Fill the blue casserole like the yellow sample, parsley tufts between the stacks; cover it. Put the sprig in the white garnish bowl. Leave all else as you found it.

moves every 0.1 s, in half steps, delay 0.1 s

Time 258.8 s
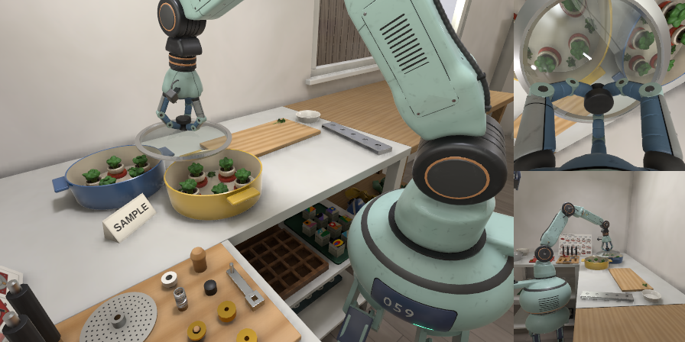C529 R447560419482598510417479551017t500480631i514506633m486506633e528475365

R395498489502486503500
R394500488502486503500
R392502489502486503500
R399506492502490503500
R408510491502492503500i493499496
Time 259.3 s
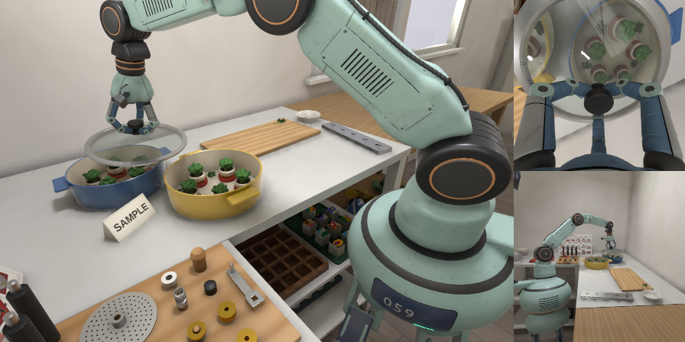C529 R418560416479597509411478539017t500480631i514506633m486506633e509494372

R435514493500492504500
R460516496
R484508500501498502500
R496502500
hold
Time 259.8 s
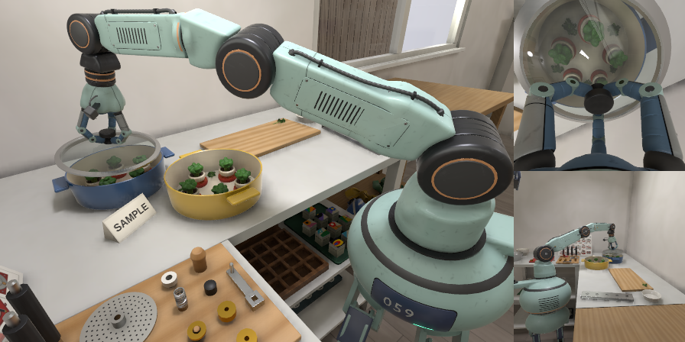C529 R402565414478597508409476534017t500481631i514506633m486506633e496516378

hold
hold
hold
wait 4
R502498499
Re504480495
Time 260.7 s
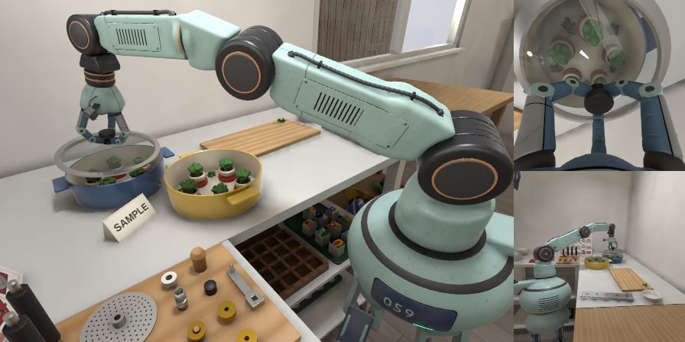C529 R402565414477597508409476534017t500481631i514506633m486506633e496517379

Re504472495
Re502470496
Re502470496
Re502466496
R500498500e502466496
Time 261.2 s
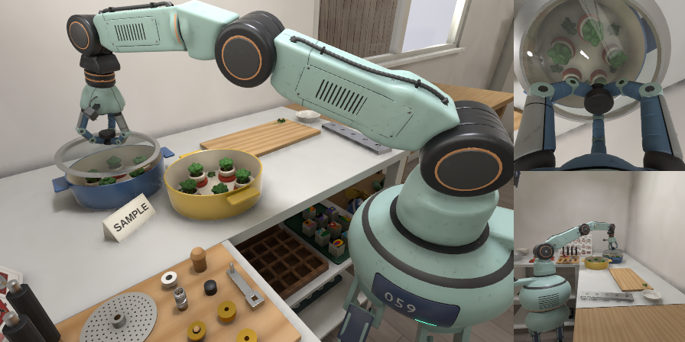C529 R402565414477597508409476534017t500481631i514506633m486506633e497510378

Re501464497
Re501460497
Re501460497
Re498460497
Re498460497
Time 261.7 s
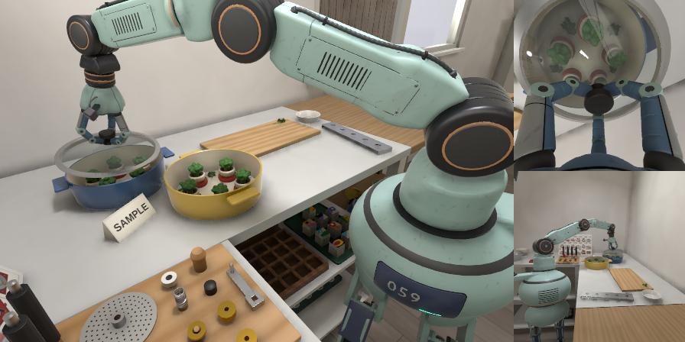C529 R402565414477597508409476534017t500481631i514506633m486506633e497500377

Re496458498
Re496460498
Re494462499
R501498502e494462499
Re493462500
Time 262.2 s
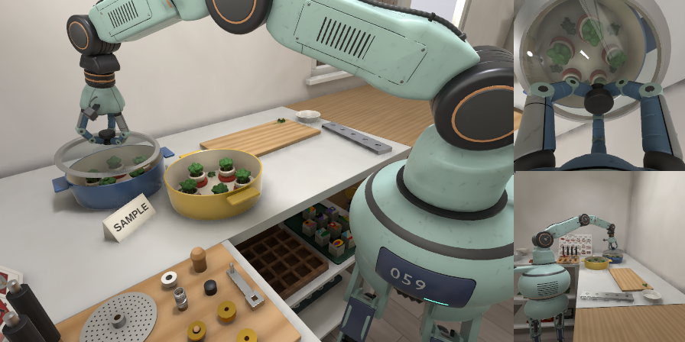C529 R402565414477597508409476534017t500481631i514506633m486506633e495488376

Re494464499
Re494468499
R503496501e496472500
Re496476500
Re497480499
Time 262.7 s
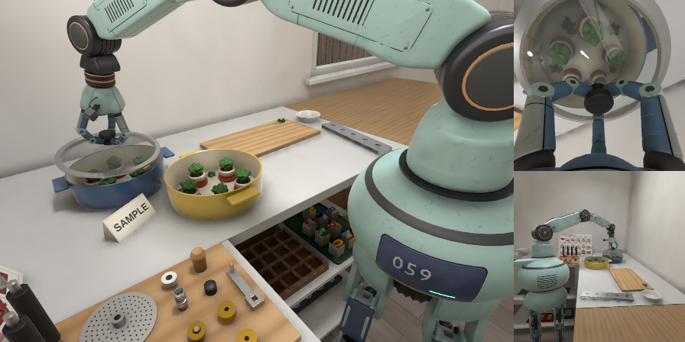C529 R402565414477597508409476534017t500481631i514506633m486506633e493481376

R501496497
Ri492500496e499488498
hold
hold
hold
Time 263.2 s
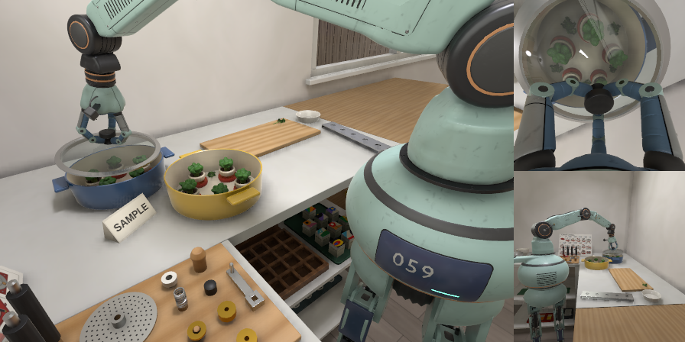C529 R402564415477597508409476534017t500481631i514507633m486506633e493478376

hold
hold
hold
R498500501497500495500
R499508503494500487500
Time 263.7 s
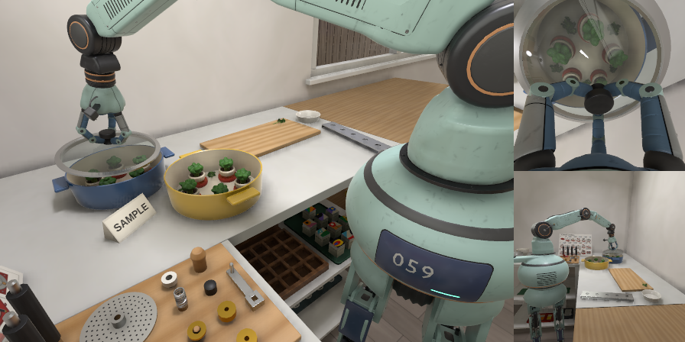C529 R402565414477597508409476534017t500481631i514507634m486506633e493478376

R501520502492500484500i493498495
R501530502493500485500
R501530502495500491500
R502522499498500497500i493498496
R502510499
